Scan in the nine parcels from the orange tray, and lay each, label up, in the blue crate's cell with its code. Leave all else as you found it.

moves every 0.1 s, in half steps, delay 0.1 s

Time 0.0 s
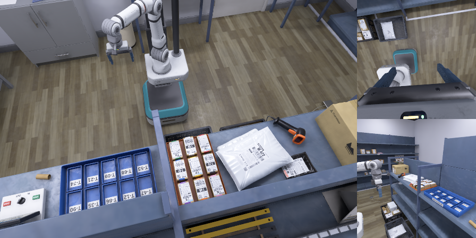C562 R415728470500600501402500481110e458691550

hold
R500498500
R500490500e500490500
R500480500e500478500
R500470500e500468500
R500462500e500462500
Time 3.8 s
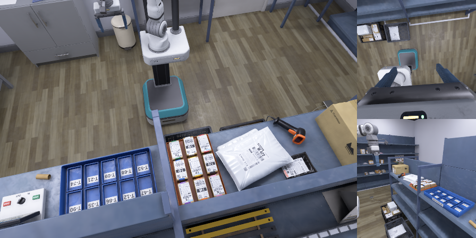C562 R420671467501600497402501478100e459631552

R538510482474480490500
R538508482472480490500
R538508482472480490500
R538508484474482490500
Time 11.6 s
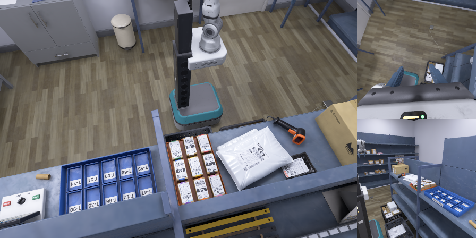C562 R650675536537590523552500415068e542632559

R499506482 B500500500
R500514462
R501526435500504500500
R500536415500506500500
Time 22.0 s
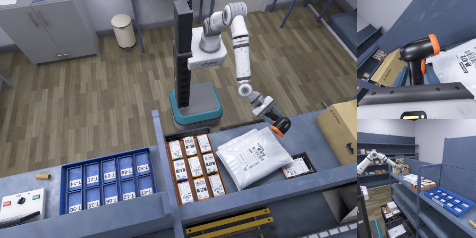C562 R623728370573527437436558451046e567660484

R446478466498512464500
R444478469498512464500
R444478467498512464500
R440476467498512464500
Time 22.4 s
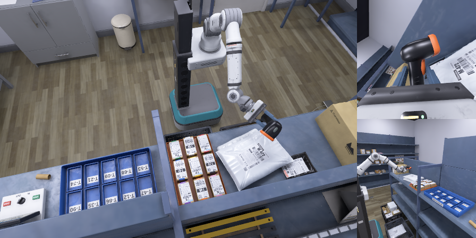C562 R611723362571507430449573455046e562664480

R440476465498512466500
R435474464500514465500
R433470464500514464500
R427468465498512464500
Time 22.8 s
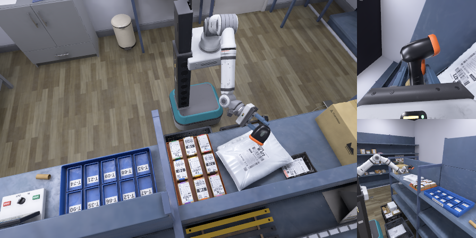C562 R598718355563489423465584459046e558669475

R425468466498512466500
R434470470500510474500
R452476478499508480500
R474486488
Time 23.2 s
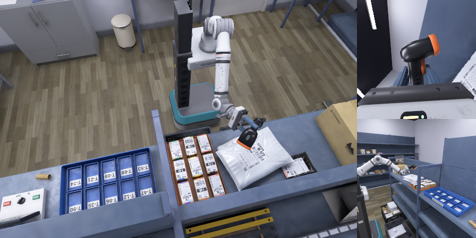C562 R583712348553476419482590461046e554672472

hold
hold
hold
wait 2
R502500500
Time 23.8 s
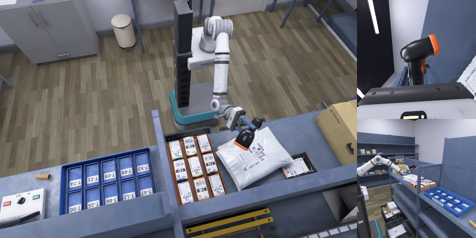C562 R581711347551474418483590461046e553673472

hold
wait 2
R498498502503502508500
R498496502509506515500
R499494504511506516500
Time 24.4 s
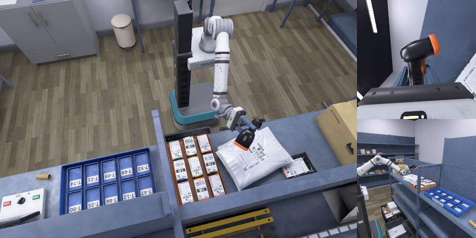C562 R581711347551477417480590462046e553673472

R501496504509504517500
R498498502506502511500
hold
hold
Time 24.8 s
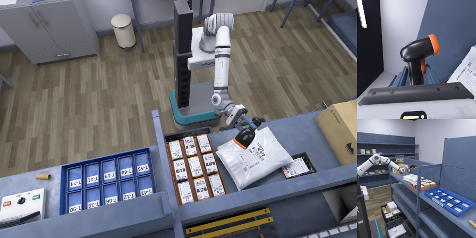C562 R581711348551487415470590468046e553668476

hold
R502498500500500500495
hold
hold
hold
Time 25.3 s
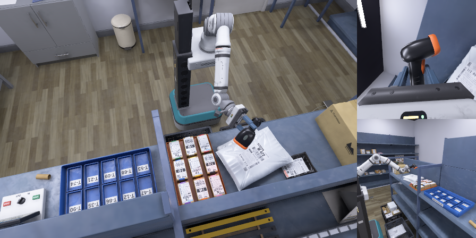C562 R581711348551487415470590469044e553668476

hold
R500500500500500500495
hold
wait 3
R477496496498500498509
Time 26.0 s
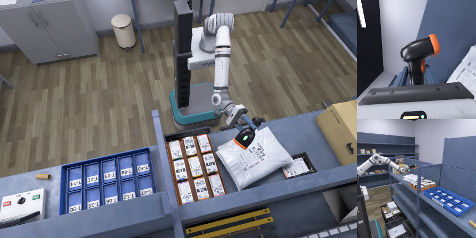C562 R581711348551487415470590469044e553668476

R452492492
R431490487
R425490486500502500500
R435492488
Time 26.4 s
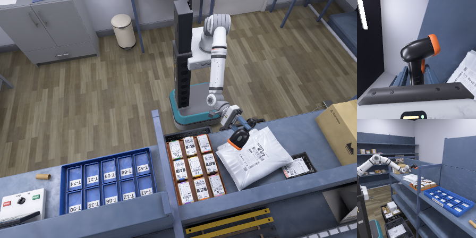C562 R573710346551486415471590468044e549669475

R452492490500502498509
R473496494
R492498499500500500509
hold
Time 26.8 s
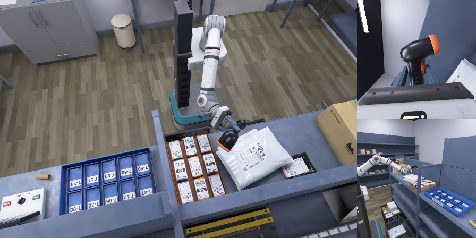C562 R562709344550486414471590468046e544670475

hold
hold
hold
hold
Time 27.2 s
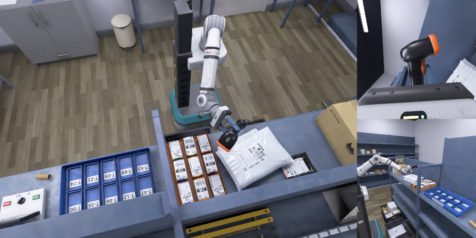C562 R562709344550486415471590468046e543670475

R500498500500500500505
hold
hold
hold
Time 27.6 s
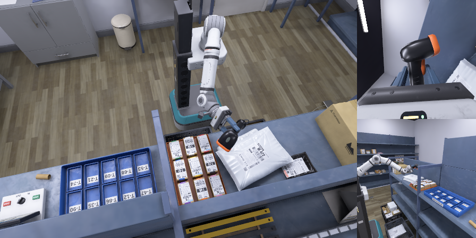C562 R562709344550486415471590468046e543670475

R500500500498500500505
hold
hold
hold
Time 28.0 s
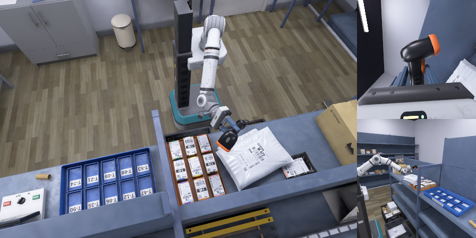C562 R562709344550486415471590468044e543671474

hold
R500502488499500496509
R499504480497498494500
R499504484
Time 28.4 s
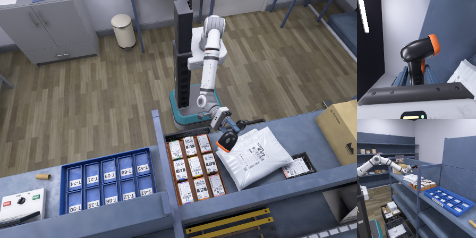C562 R562709342550485415472590467044e543671474

R499500494500500498509
R500496502500500500509
R500498502500500500509
R500500500
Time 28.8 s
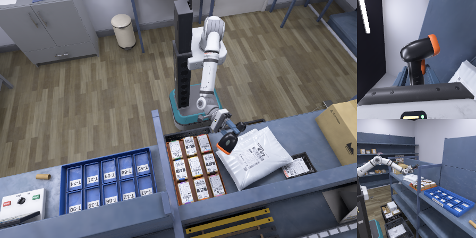C562 R562709341550484415473590467046e543674472

R500500500500500500509
hold
R500498500500500500509
hold
hold
